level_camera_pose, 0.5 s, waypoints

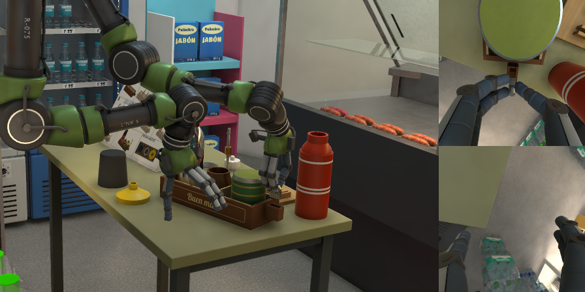R -33 550 1392, 35 91 -22, 78 -41 -47, 126, tips 0 -75 146, 12 74 147, -12 74 147. L 168 552 1582, 0 100 0, 65 0 76, 5, tips 0 11 145, 12 -11 146, -12 -10 146. Base. Camera 666, 1 28 96, 100 -5 0
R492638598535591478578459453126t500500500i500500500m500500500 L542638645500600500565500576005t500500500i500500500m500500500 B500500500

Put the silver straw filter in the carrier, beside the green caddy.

L542641645500600499566501575000t500492497i500506498m500507498
